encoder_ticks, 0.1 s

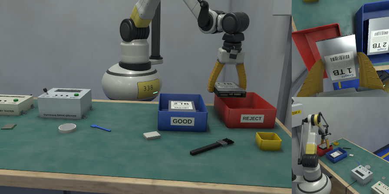R joints 0 41 132 3 95 39, 611 8 968, -8 5 -100, -64 -77 1, 98. Torso joints 178. Camera 1197 -859 1249, -75 60 -29, 63 78 0
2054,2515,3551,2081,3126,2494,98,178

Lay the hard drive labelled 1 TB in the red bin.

2020,2557,3519,2086,3119,2525,84,178
